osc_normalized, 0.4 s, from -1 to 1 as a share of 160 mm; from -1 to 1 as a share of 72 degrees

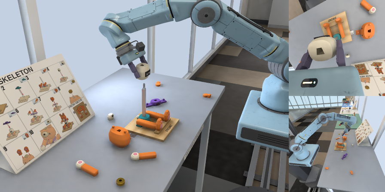R 552 300 234, -53 1 -85, 12 99 -6, 57. Camera 103 1110 599, 41 -80 -44, -89 -46 0

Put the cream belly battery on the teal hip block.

[-0.041, -0.036, -0.099, 0.042, 0.036, 0.074, -0.30]
